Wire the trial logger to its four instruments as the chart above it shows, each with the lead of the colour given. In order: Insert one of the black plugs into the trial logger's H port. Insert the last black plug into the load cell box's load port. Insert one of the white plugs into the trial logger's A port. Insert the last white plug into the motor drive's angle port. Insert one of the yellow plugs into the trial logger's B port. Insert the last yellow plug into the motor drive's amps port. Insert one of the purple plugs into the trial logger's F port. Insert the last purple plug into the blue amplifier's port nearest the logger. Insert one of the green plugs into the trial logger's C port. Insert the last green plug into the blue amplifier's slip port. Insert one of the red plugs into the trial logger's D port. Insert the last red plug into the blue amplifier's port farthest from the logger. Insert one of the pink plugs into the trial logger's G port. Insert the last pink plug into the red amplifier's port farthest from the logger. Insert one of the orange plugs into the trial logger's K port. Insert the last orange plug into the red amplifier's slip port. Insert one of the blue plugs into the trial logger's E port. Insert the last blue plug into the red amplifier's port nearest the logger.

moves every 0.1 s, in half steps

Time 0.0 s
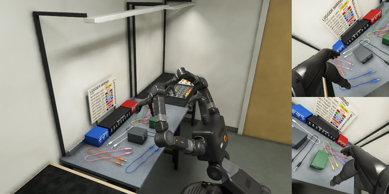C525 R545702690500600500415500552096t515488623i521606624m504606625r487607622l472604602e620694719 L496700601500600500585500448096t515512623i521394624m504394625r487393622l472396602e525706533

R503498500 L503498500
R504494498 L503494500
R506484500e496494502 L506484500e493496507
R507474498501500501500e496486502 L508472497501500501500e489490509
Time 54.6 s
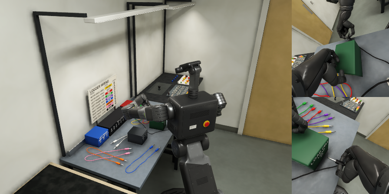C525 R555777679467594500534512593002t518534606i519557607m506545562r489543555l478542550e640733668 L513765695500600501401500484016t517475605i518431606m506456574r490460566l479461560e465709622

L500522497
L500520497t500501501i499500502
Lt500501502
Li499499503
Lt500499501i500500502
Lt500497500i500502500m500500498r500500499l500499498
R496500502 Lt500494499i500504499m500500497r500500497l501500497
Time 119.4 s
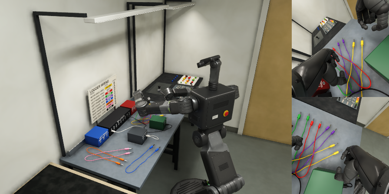C525 R537755709461591486550534579016t517525606i517569608m506543574r490540566l478539560e620708710 L498758721500600500443500418021t517478607i517428608m506457574r490460566l478460559e493704627

B540450473
B537453474
B533458477
B529463480
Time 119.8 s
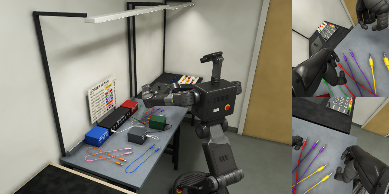C525 R557755741460591489557534575016t517525606i517569608m506543574r490540566l478539560e637708733 L519758757500600500436500423021t517478607i517428608m506457574r490460566l478460559e504704659

B524470484
B518477487
B512484492
B506492496
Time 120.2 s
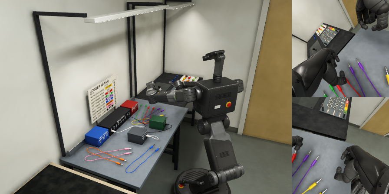C525 R566755753460591490559534573016t517525606i517569608m506543574r490540566l478539560e648708744 L529758771499600500434500425021t517478607i517428608m506457574r490460566l478460559e511704676

hold
hold
hold
hold
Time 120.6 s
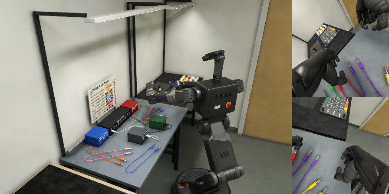C525 R566755752460591490559534573016t517525606i517569608m506543574r490540566l478539560e648708745 L528758770500600500434500425021t517478607i517428608m506457574r490460566l478460559e512704677

hold
hold
hold
hold
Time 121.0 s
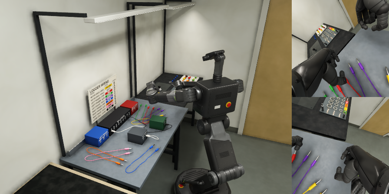C525 R566755753460591490559534573016t517525606i517569608m506543574r490540566l478539560e648708745 L529758770500600500434500425021t517478607i517428608m506457574r490460566l478460559e512704677

hold
hold
R506498500500498500500 Lt500499500i500501500
R517496505501492499500 L502500491500494500500t500498499i500502499
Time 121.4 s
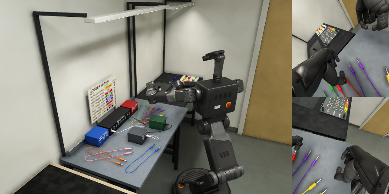C525 R566755753460591490559534573016t517525606i517569608m506543574r490540566l478539560e648708745 L528758770500600500434500425020t517478607i517428608m506457574r490460566l478460559e512704677

R534492510501484496500 L500504482499484499500t500493498i501507497m500500498r500500499l501500499
R560484517504468493500 L500512467497472497500t500499500i500502500m500499500r500500501l501500500
R585480522505456488500 L500516455497460494500t501494499i501506499m500500498r500500499l500500499
R606478531508444485500e612468537 L498522439497450492500t500502501i499498502m500500501r500500501l500501501
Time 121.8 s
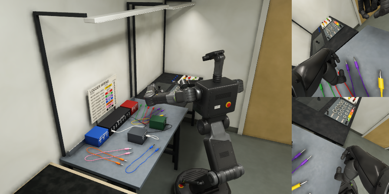C525 R580752757469594484541528587016t517525606i517569608m506543574r490540566l478539560e660706750 L528761763503600498452500412012t517473606i518434607m506456573r490460565l479460559e507705669

R619476535511436485500e629458533 L498524431497442492500t500501501i500498501
R628472537513432485500 L498528428498438490500
R629472536513430485500 L499528426498436490500i500499500
R626472536515432486500 L498528425499436489500
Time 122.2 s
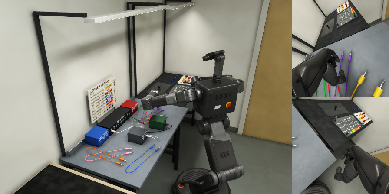C525 R606747765487598483498517599016t517525606i517569608m506543574r490540566l478539560e688698754 L527767748509600500494500400016t517475607i517431608m506457574r490460566l479461560e501706652

R625474537516432488500e653460474 L498528428499436489500
R627474539518432492500e653460455 L498526436501442490500
R624474536518434495500e650466438 L499518448502452491500
R616478532517440496500e630470431 L498514460501466493500
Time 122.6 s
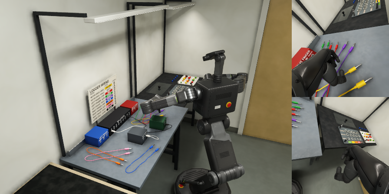C525 R631742773499600493454506588016t517525606i517569608m506543574r490540566l478539560e719690746 L527772736515599506531501405016t517475607i517431608m506457574r490460566l479461560e500707639

R598480526515448498500 L499510475500478497500
R570484520511462499500 L499504489499488499500
R546488515507476501500
R523494507504488501500
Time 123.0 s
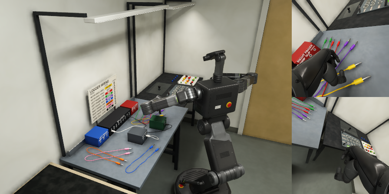C525 R645740777500600500434500575016t517525606i517569608m506543574r490540566l478539560e736686735 L527773734516599506538500408016t517475607i517431608m506457574r490460566l479461560e500708636

hold
hold
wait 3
R499498499 L500498497
hold
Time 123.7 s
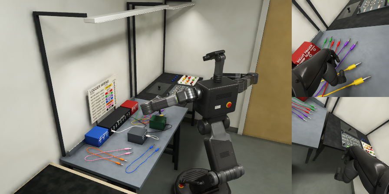C525 R645740777500600500433500574016t517525606i517569608m506543574r490540566l478539560e737686734 L527773734516599506538500408016t517475607i517431608m506457574r490460566l479461560e500708636

L499500499
hold
hold
L501498499
L503502500
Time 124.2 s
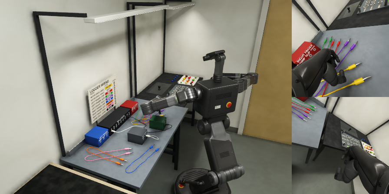C525 R645740777500600500433500575016t517525606i517569608m506543574r490540566l478539560e736686734 L527773734516599506538500408016t517475607i517431608m506457574r490460566l479461560e500708636

L506508500
L510520501500502500500
L516530503500504500500
L517538502500504500500
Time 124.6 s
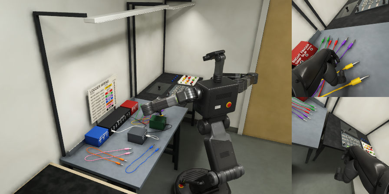C525 R645740777500600500433500575016t517525606i517569608m506543574r490540566l478539560e736686734 L529778735516599506537500407016t517475607i517431608m506457574r490460566l479461560e501710637

L514540502
L513534504501502501500
L516524503
L517514505
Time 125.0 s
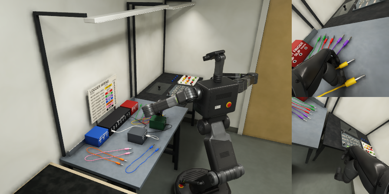C525 R645740777500600500433500574016t517525606i517569608m506543574r490540566l478539560e736686734 L532785735516599506535500406016t517475607i517431608m506457574r490460566l479461560e503715639

L516506506
L510502504
hold
L501500499
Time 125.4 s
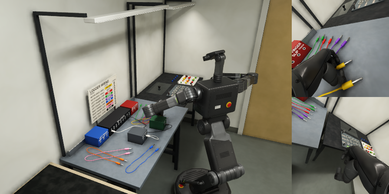C525 R645740777500600500433500574016t517525606i517569608m506543574r490540566l478539560e736686734 L534785736516599506536500407016t517475607i517431608m506457574r490460566l479461560e504716640

Lt500497500i500503500
Lt500496499i500504499r500500499
Lt501490497i501509497m500500497r500500497l501499498
Lt501486494i502513494l501500497
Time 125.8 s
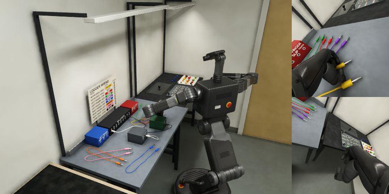C525 R645740777500600500433500575016t517525606i517569608m506543574r490540566l478539560e736686734 L534786736516599506536500407009t517470606i518436607m506457573r490460565l479461559e504717640

Lt501488495m500500497r500500497l501500497
Lt499507502i499497502m500500503r500500502l500500502
Lt501499500i501505499m500500502r500500501l500500501
Lt502490495i503513494m500500499r500499499l500499499
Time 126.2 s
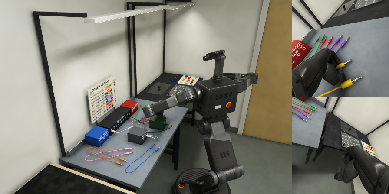C525 R645740777500600500433500575016t517525606i517569608m506543574r490540566l478539560e736686734 L534786736516599506536500407003t518467605i519441605m507457573r490460565l479461558e504717640

Lt503480490i504520489m500500497r500500497
Lm500500497r500500497l501500497
Lt503479488i499519489m500500497r500500497l501499498
Li502520487m500500497l500499498
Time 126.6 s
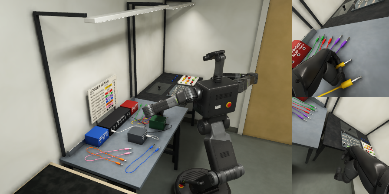C525 R645740777500600500433500575016t517525606i517569608m506543574r490540566l478539560e736686734 L534786736516599506536500407000t518464605i519442607m507457569r490460561l479460555e504717640

Li504521486m500500497r500500497l500500498
Lm500500497r500499497l500500498
L500496500
L500490500i504521484m500500497r500499498l500499498
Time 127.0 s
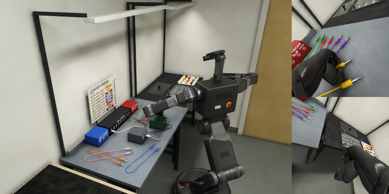C525 R645740777500600500433500575016t517525606i517569608m506543574r490540566l478539560e736686734 L534785736516599506536500407000t518464605i519442608m507457565r490459558l479460553e504717640

L499478499501500499500
L497460497501498496500e488476495
L494440497503494494500i504521484m500499499r499499499l500499499e484468491
L487420496504492493500e482460484
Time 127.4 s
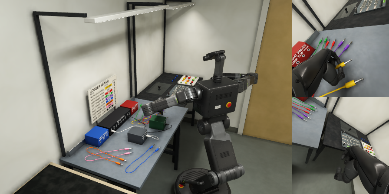C525 R645740777500600500433500575016t517525606i517569608m506543574r490540566l478539560e736686734 L533778736518598507537500407000t518464605i519442608m507456563r490458557l478459551e502713639

L481400494505488488500
L475384491506484484500
L473378492508480483500
L471374490509480481500
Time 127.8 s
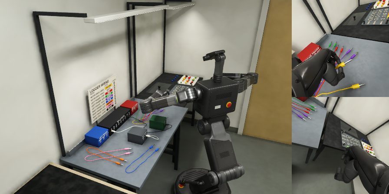C525 R645740777500600500433500575016t517525606i517569608m506543574r490540566l478539560e736686734 L528753735527595515549500413000t518464605i519442608m507456563r490458556l478458551e498703633

L471372490510480482500
L471372490510478482500
L471374490512478484500
L471374490512480484500
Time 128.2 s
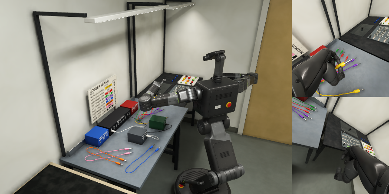C525 R645740777500600500433500575016t517525606i517569608m506543574r490540566l478539560e736686734 L522727733535589528562501421000t518464605i519442608m507456563r490458556l478458551e496693626

L470374492512480484500
L471374493512480484500
L470374492513480485500
L471374490515480486500e498470487
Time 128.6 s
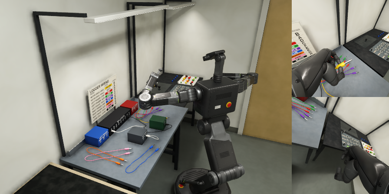C525 R645740777500600500433500575016t517525606i517569608m506543574r490540566l478539560e736686734 L516701732539582541572500431000t518464605i519442608m507456563r490458556l478458551e496687622

L471374490515480486500
L473374492515478486500
L473374492516478488500
R500500500 L473374492516480488500
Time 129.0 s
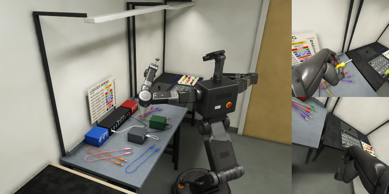C525 R645740777500600500433500575016t517525606i517569608m506543574r490540566l478539560e736686734 L510675731539573556582500443000t518464605i519442608m507456563r490458556l478458551e495683623

L473374492518480489500
L473374492518480489500
L474374493517480491500
L478380494515482492500t503481488i505521483m500499500r500499499e503466551
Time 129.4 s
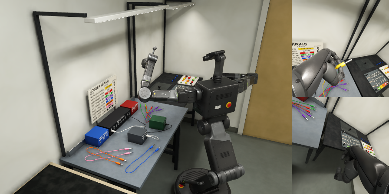C525 R645740777500600500433500575016t517525606i517569608m506543574r490540566l478539560e736686734 L505653730536564568588500453000t518464605i519442608m507456563r490458556l478458551e495679632

L483386495514486494500
L488394495510490495500
L494402497506494500500
L499408499503496500500
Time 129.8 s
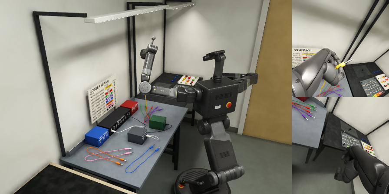C525 R645740777500600500433500575016t517525606i517569608m506543574r490540566l478539560e736686734 L502628729533558575592500460000t518464605i518443607m507455563r490457555l478458551e496670643

L500410500
L503412500
L503418500
L501426499
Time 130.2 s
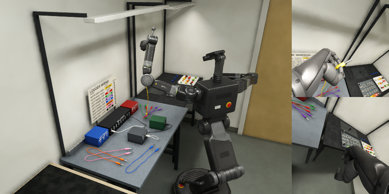C525 R645740777500600500433500575016t517525606i517569608m506543574r490540566l478539560e736686734 L502611729533557575592500460000t518464605i518443607m507455563r490457555l478458551e500658653

L501442499
L503458497
L503476497
hold
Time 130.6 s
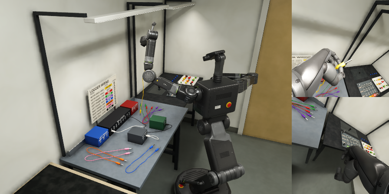C525 R645740777500600500433500574016t517525606i517569608m506543574r490540566l478539560e736686734 L502604729532557575592500461000t518464605i518443607m507455563r490457555l478458551e504651656

hold
hold
hold
hold
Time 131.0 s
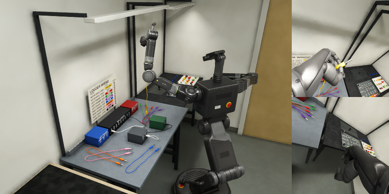C525 R645740777500600500433500574016t517525606i517569608m506543574r490540566l478539560e736686734 L502604729532557575592500461000t518464605i518443607m507455563r490457555l478458551e504651656

hold
Lt503481489i506522482
hold
hold
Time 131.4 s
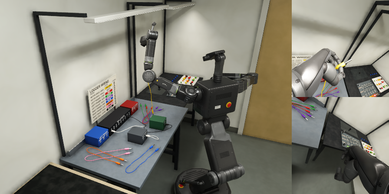C525 R645740777500600500433500575016t517525606i517569608m506543574r490540566l478539560e736686734 L502604729532557575592500461001t518464605i518443607m507455563r490457555l478458551e504651656

hold
hold
hold
R501498499
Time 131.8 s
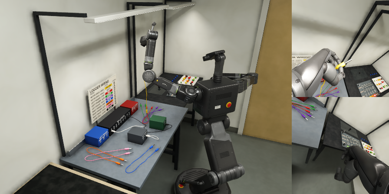C525 R645740777500600500433500575016t517525606i517569608m506543574r490540566l478539560e736686734 L502604729532557575592500461001t518464605i518443607m507455563r490457555l478458551e504651656

hold
hold
hold
hold
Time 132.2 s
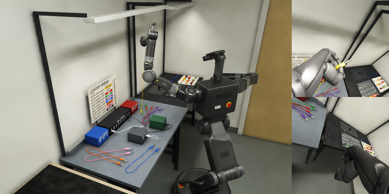C525 R645740777500600500433500574016t517525606i517569608m506543574r490540566l478539560e736686734 L502604729532557575592500461001t518464605i518443607m507455563r490457555l478458551e504651656

hold
hold
hold
L513498504e500496497
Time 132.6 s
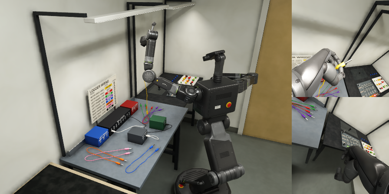C525 R645740777500600500433500575016t517525606i517569608m506543574r490540566l478539560e736686734 L502604729532557575592500461001t518464605i518443607m507455563r490457555l478458551e504651656

L527498508
L549500517t502481490
L571504526
L591506536
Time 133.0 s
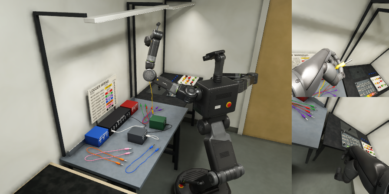C525 R645740777500600500433500575016t517525606i517569608m506543574r490540566l478539560e736686734 L513605734532557575592500461001t518464605i518443607m507455563r490457555l478458551e505650659

L604508540
L603516539
L595526535e515492525
L575542527499500501500e504496504
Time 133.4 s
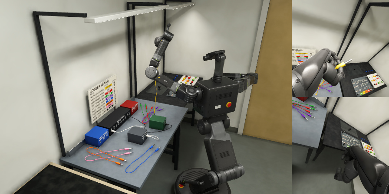C525 R645740777500600500433500575016t517525606i517569608m506543574r490540566l478539560e736686734 L531609741532557575592500461001t518465605i518443607m507455563r490457555l478458551e509649667

L553556513497500503500
L518570495492502503500
L486576477488502505500
L457576461482500508500e464528441
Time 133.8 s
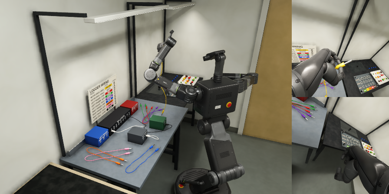C525 R645740777499600500433500574016t517525606i517569608m506543574r490540566l478539560e736686734 L536624741530563572592501461001t518465606i519443607m507455563r490457555l478458551e506653665

L439574448478500510500e462526423
L430570440475500510500e466530424
L427570440475500510500
L429572447478500510500i505521481
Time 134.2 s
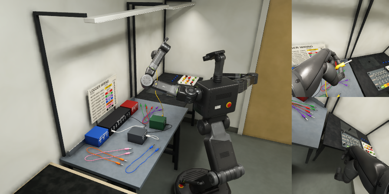C525 R645740777500600500433500574016t517525606i517569608m506543574r490540566l478539560e736686734 L521640729525576561592501461001t518465606i519443607m507455563r490457555l478458551e499660650

L431578451482498508500
L434588457486494506500
L436596461493490505500
L437604468499488504500
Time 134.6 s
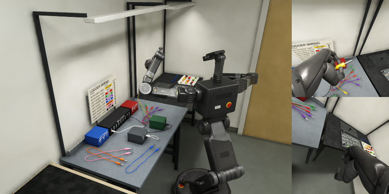C525 R645740777499600500433500574016t517525606i517569608m506543574r490540566l478539560e736686734 L508659721519581556594502466001t518465606i519443607m507455563r490457555l478458551e495670634

L439608472503486503500
L440610471503484503500
L442606466502482504500
L442602456497478506500
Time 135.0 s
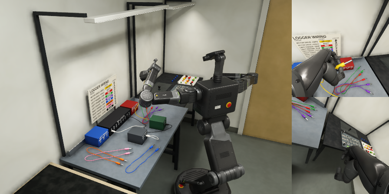C525 R645740777499600500433500574016t517525606i517569608m506543574r490540566l478539560e736686734 L495681715510580559597505477001t518465606i519443607m507455563r490457555l478458551e497678613

L444600449495472506500
L444598439492468503500
L447592433489464503500
L445592429488462505500
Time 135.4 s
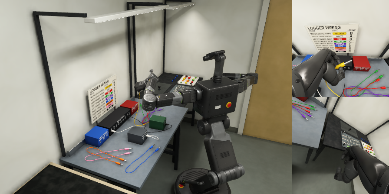C525 R645740777499600500433499575016t517525606i517569608m506543574r490540566l478539560e736686734 L483702702494584554600507499001t518465606i519443607m507455563r490457555l478458551e502677599

L445592432488462505500
L444594431486462504500
L444592431486462501500
L445592429486462501500
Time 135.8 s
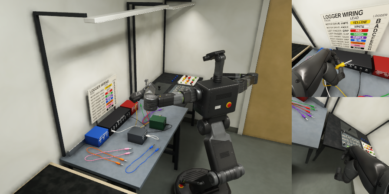C525 R645740777500600500433499575016t517525606i517569608m506543574r490540566l478539560e736686734 L472719689482588544597510522001t518465606i519443607m507455563r490457555l478458551e505675594

L445592432486460501500
L447592436486460501500
L446596438485456502500
L446598446485452505500
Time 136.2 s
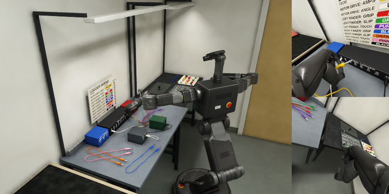C525 R645740777500600500433499574016t517525606i517569608m506543574r490540566l478539560e736686734 L459741672469591526585514551001t518465606i519443607m507455563r490457555l478458551e503676597

L444604455485448508500
L443606465485444511500
L446606470484442512500e474562600
L453596477483446509500
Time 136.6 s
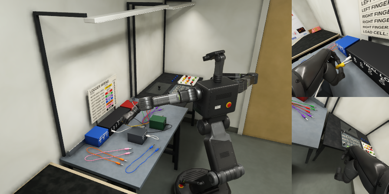C525 R645740777500600500433499575016t517525606i517569608m506543574r490540566l478539560e736686734 L447763664457590502558526577001t518465606i519443607m507455563r490457555l478458551e497687614

L458580484485454508500
L472560486488466505500
L482538490492478503500
L493516496496488502500
